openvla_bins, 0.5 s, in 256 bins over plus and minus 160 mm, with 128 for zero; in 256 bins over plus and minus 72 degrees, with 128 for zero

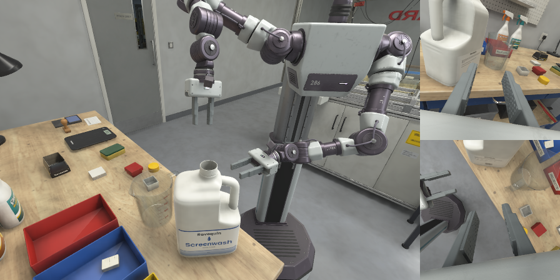R -25 -50 659, -4 98 17, -89 5 -45, 40. L 87 107 691, -89 26 -38, -46 -44 77, 44. Camera 552, 3 -87 -49

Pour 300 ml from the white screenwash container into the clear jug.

176 170 64 113 140 124 98 128 128 128 128 128 128 107
